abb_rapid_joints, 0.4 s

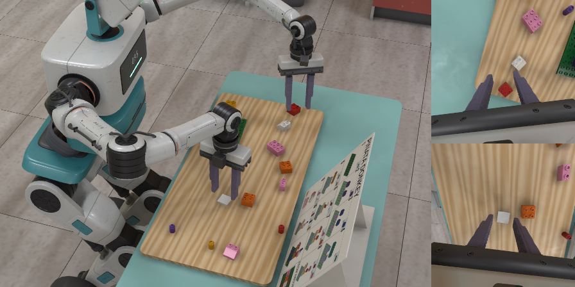R joints 106 42 -108 105 -80 80 -15, 450 -189 53, 0 0 -100, 96 -27 0, 49. L joints 109 29 -119 68 -62 73 -38, 591 204 77, 5 -13 -99, -93 -37 0, 49. Torso joints 197. Base. Camera 733 -1436 1348, -18 73 -66, 97 24 0
T_ROB_R: MoveAbsJ [105.6,42.1,-108.1,104.7,-80.4,80.1,-14.7], vmax, fine, tool0;
T_ROB_R: g_MoveTo 48.8;
T_ROB_L: MoveAbsJ [109.0,29.2,-119.4,67.6,-61.7,72.7,-37.8], vmax, fine, tool0;
T_ROB_L: g_MoveTo 49.5;
Set_torso [196.7];
Set_base [0.0,0.0,0.0];

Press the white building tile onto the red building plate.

T_ROB_R: MoveAbsJ [103.2,41.8,-109.1,104.6,-82.6,77.9,-14.3], vmax, fine, tool0;
T_ROB_L: MoveAbsJ [109.0,29.3,-119.4,67.6,-61.8,72.7,-37.8], vmax, fine, tool0;
Set_base [-0.1,0.0,0.0];
